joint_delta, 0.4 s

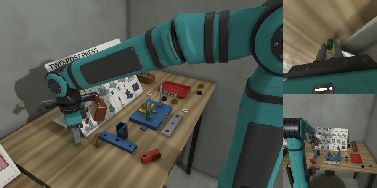R joints 8 -2 118 0 65 132, 594 -79 37, 0 0 -100, 64 -77 0, 26. Camera 245 383 530, 20 -84 -51, -97 -24 1

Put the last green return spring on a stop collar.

R500497494500510500475
